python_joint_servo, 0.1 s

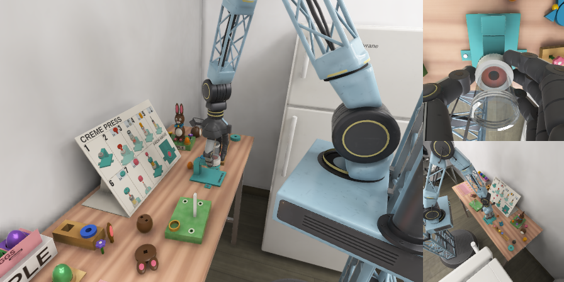R joints -11 28 -19 133 25 22 48, 524 -42 102, 0 0 -100, 24 -97 0, 50, tips 0 -36 176, 30 22 177, 0 36 178, -30 21 176. Torso joints 582. Base. Camera 54 672 603, 50 -74 -45, -82 -57 3
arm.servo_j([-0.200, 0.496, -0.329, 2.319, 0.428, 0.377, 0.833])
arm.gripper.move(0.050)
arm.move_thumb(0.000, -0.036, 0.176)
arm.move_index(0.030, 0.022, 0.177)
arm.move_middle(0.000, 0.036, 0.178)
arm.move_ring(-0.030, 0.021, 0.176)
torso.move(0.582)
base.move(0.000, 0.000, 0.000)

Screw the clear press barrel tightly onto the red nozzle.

arm.servo_j([-0.286, 0.511, -0.430, 2.319, 0.544, 0.401, 1.115])
arm.gripper.move(0.035)
arm.move_thumb(0.000, -0.004, 0.164)
arm.move_index(0.030, 0.010, 0.173)
arm.move_middle(0.000, 0.013, 0.172)
arm.move_ring(-0.030, 0.012, 0.173)
